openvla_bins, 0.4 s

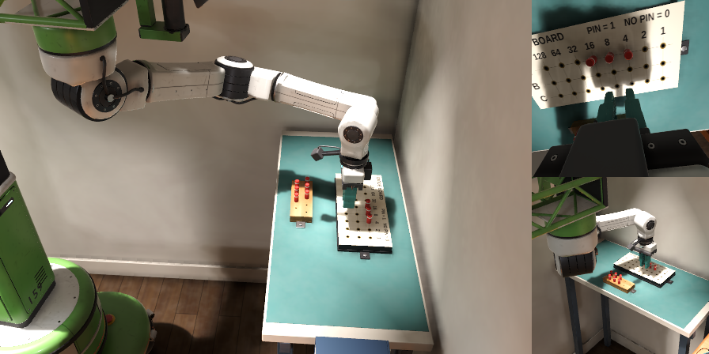R 211 59 1318, 1 78 63, -7 63 -77, 18. Base. Camera 1778, -1 -78 -63

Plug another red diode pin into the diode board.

68 111 150 128 128 128 48 128 128 128
